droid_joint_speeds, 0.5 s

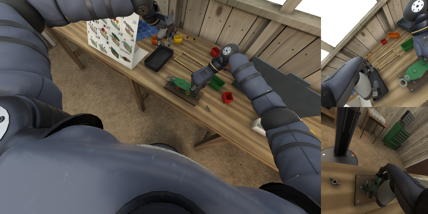R joints 54 17 -57 68 88 -95 -90, 499 -49 925, -1 0 -100, -69 73 0, 4, tips 18 33 106, 18 59 108, 6 45 64, -10 42 57, -22 41 52. L joints 93 49 -94 105 70 -56 37, 580 160 1092, 0 0 -100, -91 42 0, 16, tips 17 -25 107, 17 -69 107, 6 -43 74, -10 -40 66, -21 -39 59. Torso joints 791. Base. Head 20 66. Camera 107 20 1479, 38 14 -91, 33 -94 0

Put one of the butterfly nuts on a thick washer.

[-0.01, -0.01, -0.01, -0.03, -0.01, 0.01, -0.02, 0.97, -0.002, -0.005, 0.003, 0.000, 0.007, 0.003, 0.000, 0.000, 0.000, 0.000, 0.000, 0.000, 0.000, 0.000, 0.000, 0.00, 0.00, 0.00, 0.00, 0.00, 0.00, 0.00, 0.83, 0.000, 0.000, 0.000, 0.000, 0.000, 0.000, 0.000, 0.000, 0.000, 0.000, 0.000, 0.000, 0.000, 0.000, 0.000, 0.000, 0.000, 0.000, 0.000, 0.00, 0.00]
